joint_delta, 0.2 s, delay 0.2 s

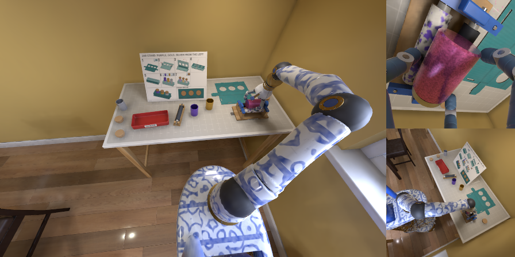R joints 67 46 55 83 -35 55 -9, 571 -280 93, 28 1 -96, 96 0 28, 85, tips 0 -51 147, 44 25 147, -44 25 147. Torso joints 450. Base. Camera 12 145 644, 58 -5 -82, -9 -100 0

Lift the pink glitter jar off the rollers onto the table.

R500500500500500500500472t500509500i491495500m509494500 B500500500
